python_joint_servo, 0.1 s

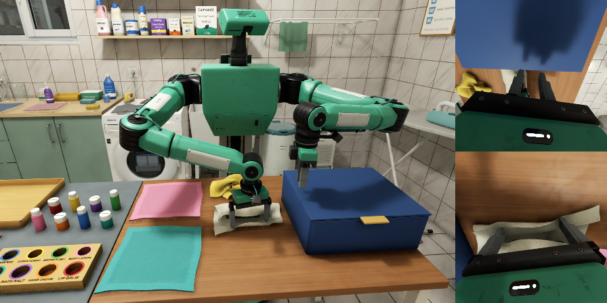R joints 82 18 -103 98 -100 76 70, 518 0 820, -1 0 -100, 23 -97 0, 110. L joints 82 40 -79 109 -93 98 151, 542 155 983, -2 -1 -100, 99 -13 -2, 30. Torso joints 626. Base. Camera 1259 -113 1391, -92 5 -39, 6 100 0
right.servo_j([1.425, 0.309, -1.802, 1.715, -1.745, 1.321, 1.214])
right.gripper.move(0.110)
left.servo_j([1.429, 0.690, -1.371, 1.905, -1.626, 1.709, 2.637])
left.gripper.move(0.030)
torso.move(0.626)
base.move(0.000, 0.000, 0.000)

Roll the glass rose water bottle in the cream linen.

right.servo_j([1.421, 0.309, -1.804, 1.712, -1.749, 1.317, 1.212])
